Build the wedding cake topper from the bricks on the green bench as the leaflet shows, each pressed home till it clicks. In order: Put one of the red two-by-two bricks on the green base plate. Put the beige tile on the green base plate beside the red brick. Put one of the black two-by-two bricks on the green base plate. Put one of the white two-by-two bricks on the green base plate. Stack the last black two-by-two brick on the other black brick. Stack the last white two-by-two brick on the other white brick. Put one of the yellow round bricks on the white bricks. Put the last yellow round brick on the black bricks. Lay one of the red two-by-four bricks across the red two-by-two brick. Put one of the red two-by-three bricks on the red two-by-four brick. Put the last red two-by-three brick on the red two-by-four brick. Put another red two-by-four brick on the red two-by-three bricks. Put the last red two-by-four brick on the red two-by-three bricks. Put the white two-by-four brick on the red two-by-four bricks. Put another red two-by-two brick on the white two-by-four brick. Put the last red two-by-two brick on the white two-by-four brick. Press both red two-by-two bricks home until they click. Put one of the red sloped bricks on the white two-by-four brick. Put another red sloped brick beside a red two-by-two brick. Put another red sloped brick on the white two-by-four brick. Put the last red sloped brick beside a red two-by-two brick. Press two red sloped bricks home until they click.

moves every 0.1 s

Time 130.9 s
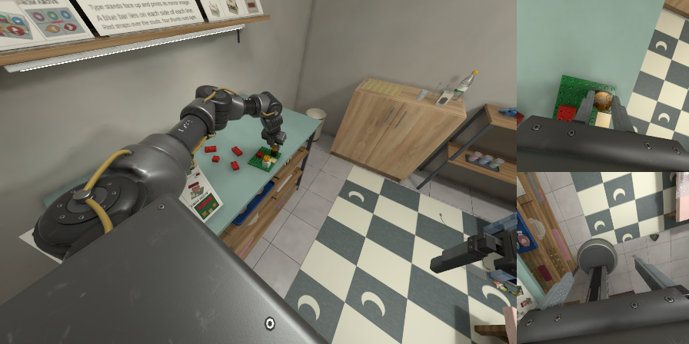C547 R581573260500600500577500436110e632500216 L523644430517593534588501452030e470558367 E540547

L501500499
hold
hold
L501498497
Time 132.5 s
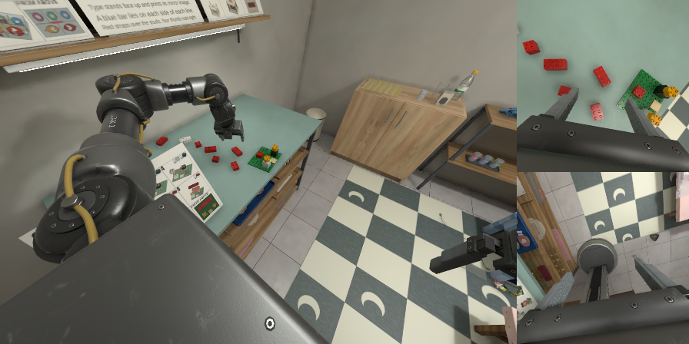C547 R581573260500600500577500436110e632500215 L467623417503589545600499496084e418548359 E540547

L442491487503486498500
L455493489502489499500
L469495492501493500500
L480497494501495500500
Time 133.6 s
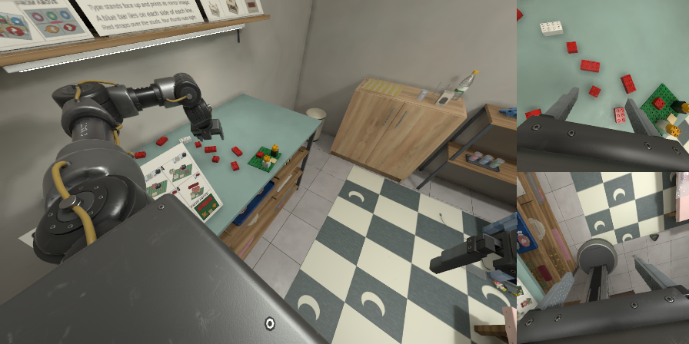C547 R581573260500600500577500436110e632500215 L448620414498587548599496510084e400549349 E540547

hold
L503500498
hold
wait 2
B502500500
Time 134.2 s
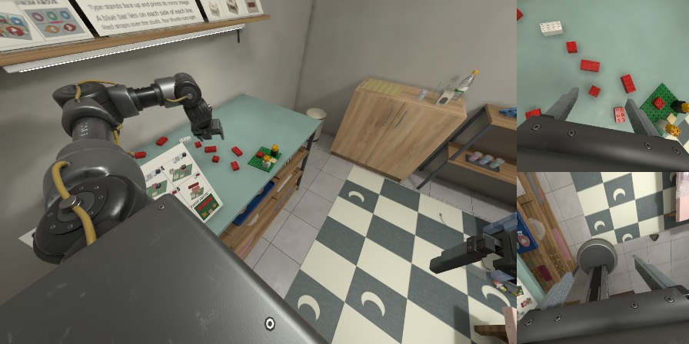C547 R581573260500600500577500436110e632500215 L448620414498587548599496510084e400549349 E540547

B510500501
B521500503
B532500505
B542500507
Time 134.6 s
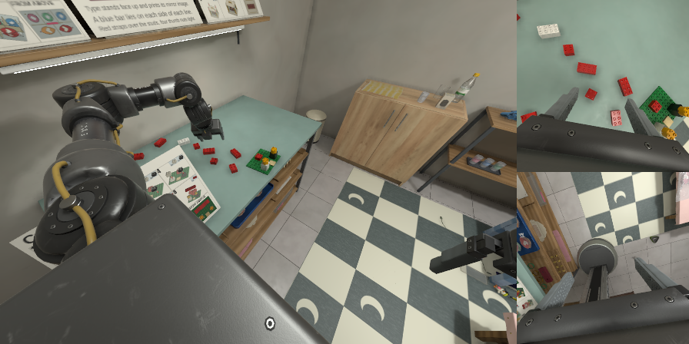C547 R581573260501600501577500436110e633500216 L448619414498587549599496510084e401549350 E540547

B552500509
B559501511
B564501512
B569501513
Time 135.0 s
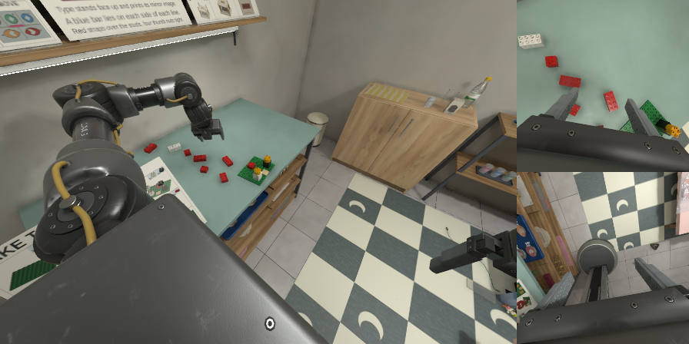C547 R581573260500600500577500436110e632500216 L448620414498587548599496510084e401549350 E540547

B572501511
B573501512
B570501511
B565501510
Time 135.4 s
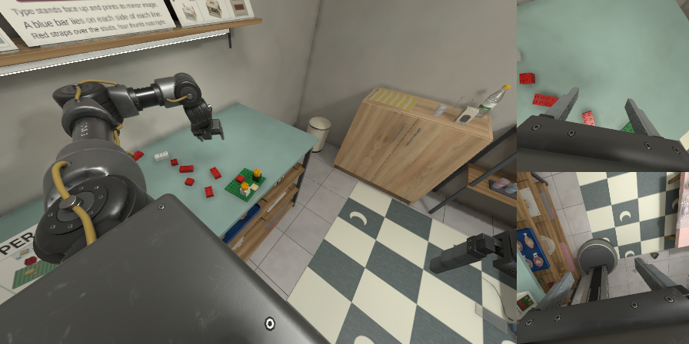C547 R581573260500600500577500436110e632500215 L448620413498588548599497510084e400549348 E540547

B560501510
B554500509
B545500506
B535500506
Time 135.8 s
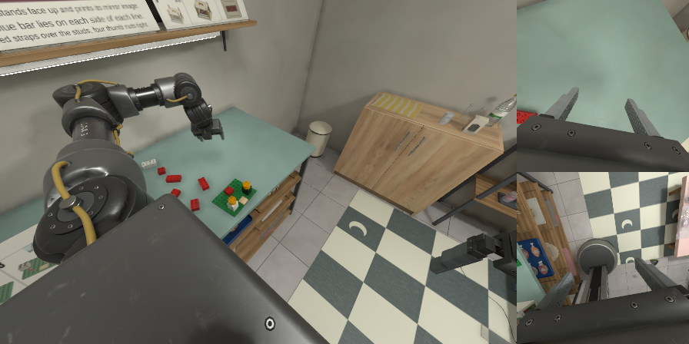C547 R581573260500600500577500436110e632500215 L448620414498588548599496510084e400549349 E540547

B524500505
B513500502
hold
hold
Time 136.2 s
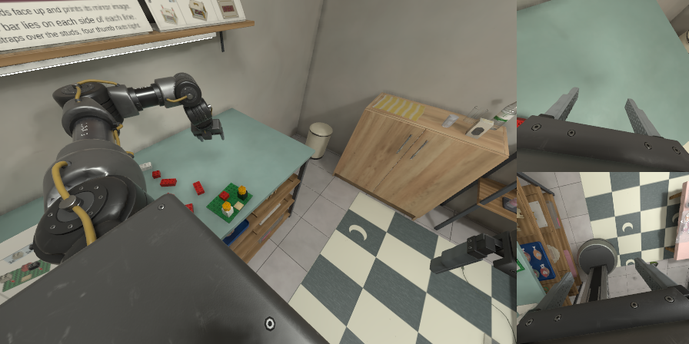C547 R581573260500600500577500436110e632500215 L448620414498588548599497510084e400549349 E540547

hold
hold
hold
hold
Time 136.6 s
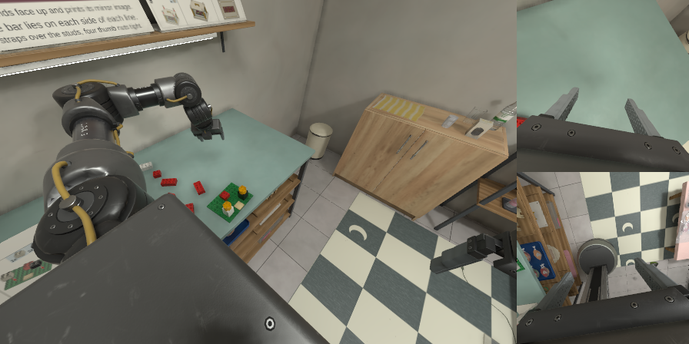C547 R581573260500600500577500436110e632500215 L448620414498587548599496510084e400549349 E540547

hold
R500501498 L500499498
R501504498 L501502498
R502510499e488502519 L502509498500500500500e494512496
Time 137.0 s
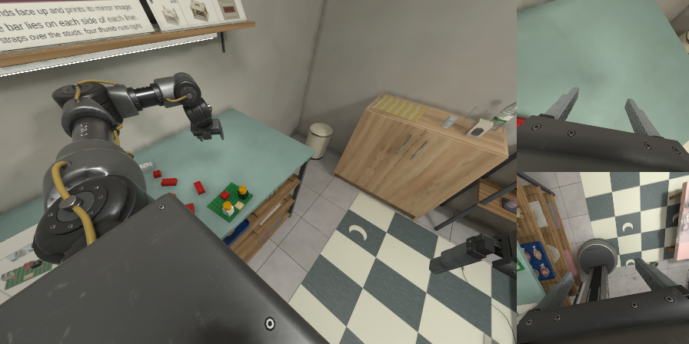C547 R581573260500600500577500436110e633500216 L448620414498587548599496510084e400549349 E540547

R502519499e488510519 L502518498e495520496
R502526499e488517520 L502525498e495526496
R501527500e488517521 L502526499e495525496
R501526500e488517520 L502526498e495526496
